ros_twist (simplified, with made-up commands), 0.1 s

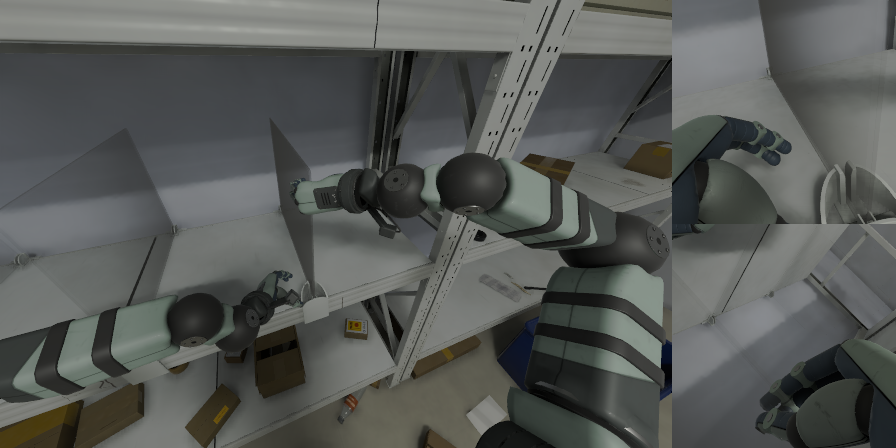R 516 -127 1350, 97 -4 -22, 1 99 -15, 0, tips 12 34 105, 18 45 105, 4 43 105, -10 41 102. L 508 -67 1092, 19 -64 -74, -98 -13 -13, 70, tips 13 2 104, 20 -80 105, 6 -81 105, -8 -34 55. Base. Head -22 36. Camera 137 -33 1552, 75 -30 -58, -37 -93 0

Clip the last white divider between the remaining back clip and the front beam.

right_twist: {linear: {x: 0.000, y: 0.000, z: 0.000}, angular: {x: 0.00, y: 0.00, z: 0.00}}
right_gripper: {position: 0.000}
right_thumb: {thumb_x: 0.020, thumb_y: -0.160, thumb_z: 0.070}
right_index: {index_x: 0.010, index_y: 0.090, index_z: 0.040}
right_middle: {middle_x: 0.000, middle_y: 0.070, middle_z: 0.040}
right_ring: {ring_x: 0.000, ring_y: 0.000, ring_z: 0.010}
left_twist: {linear: {x: 0.000, y: 0.000, z: 0.000}, angular: {x: 0.00, y: 0.00, z: 0.00}}
left_gripper: {position: 0.070}
left_thumb: {thumb_x: 0.000, thumb_y: 0.000, thumb_z: 0.000}
left_index: {index_x: 0.000, index_y: 0.000, index_z: 0.000}
left_middle: {middle_x: 0.000, middle_y: 0.000, middle_z: 0.000}
left_ring: {ring_x: 0.000, ring_y: 0.000, ring_z: 0.000}
cmd_vel: {linear: {x: 0.000, y: 0.000}, angular: {z: 0.00}}
head: {pan: 0.00, tilt: 0.00}
